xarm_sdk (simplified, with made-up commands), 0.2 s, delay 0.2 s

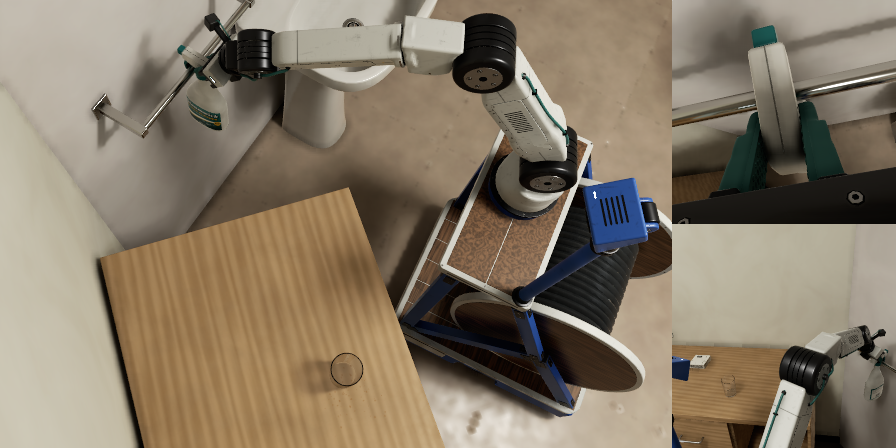R 1019 177 191, 65 -5 -76, -8 -100 -1, 24. Camera 491 824 1443, 8 -34 -94, -89 -44 8
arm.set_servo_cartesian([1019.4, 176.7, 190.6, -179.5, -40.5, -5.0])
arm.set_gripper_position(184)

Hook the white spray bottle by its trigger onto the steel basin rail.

arm.set_servo_cartesian([1018.4, 176.7, 172.7, -179.9, -44.8, -4.8])
arm.set_gripper_position(1)
